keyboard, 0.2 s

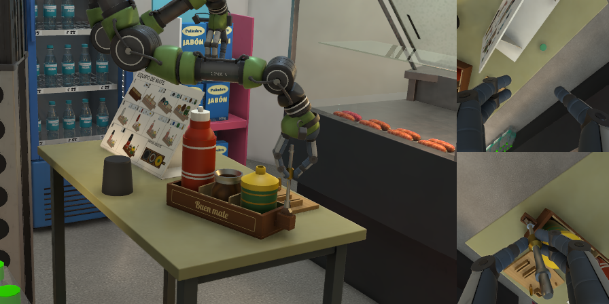R 173 498 1582, -12 99 0, -99 -12 -5, 8, tips 0 -14 144, 12 12 146, -12 11 146. L -19 324 2184, 0 100 0, 35 0 94, 64, tips 0 41 146, 12 -40 147, -12 -40 147. Base. Camera 666, 1 28 96, 100 -5 0

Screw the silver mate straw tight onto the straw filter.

R> e1 x8
